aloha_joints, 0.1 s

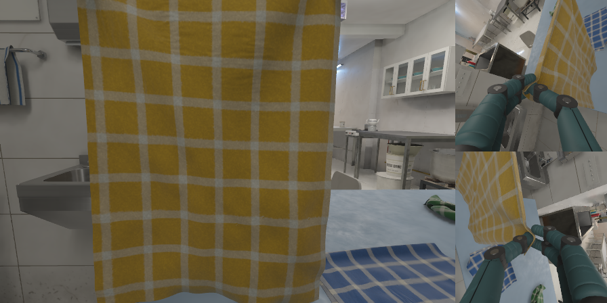R joints 99 74 -46 122 81 -76 78, 468 -119 1280, 73 35 -59, 67 -16 72, 0, tips 0 -3 146, 12 8 148, -12 5 147. L joints 70 50 -1 120 72 -98 61, 473 151 1290, 69 -52 -51, -67 -21 -71, 0, tips 0 0 144, 12 -1 147, -12 -4 147. Torso joints 488. Base. Head 0 9. Camera 201 0 1105, 99 0 -15, 0 -100 0
[1.227, 0.869, -0.015, 2.090, 1.263, -1.710, 1.063, 0.00, 0.000, 0.000, 0.144, 0.012, -0.001, 0.147, -0.012, -0.004, 0.147, 1.720, 1.286, -0.801, 2.132, 1.419, -1.328, 1.359, 0.00, 0.000, -0.003, 0.146, 0.012, 0.008, 0.148, -0.012, 0.005, 0.147, 0.488, 0.000, 0.000, 0.000, -0.002, 0.149]

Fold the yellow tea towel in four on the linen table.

[1.223, 0.878, -0.016, 2.118, 1.248, -1.722, 1.097, 0.00, 0.000, -0.023, 0.130, 0.012, 0.020, 0.135, -0.012, 0.016, 0.136, 1.767, 1.264, -0.818, 2.129, 1.404, -1.390, 1.360, 0.00, 0.000, 0.023, 0.129, 0.012, -0.014, 0.136, -0.012, -0.015, 0.136, 0.488, 0.000, 0.000, 0.000, -0.002, 0.149]
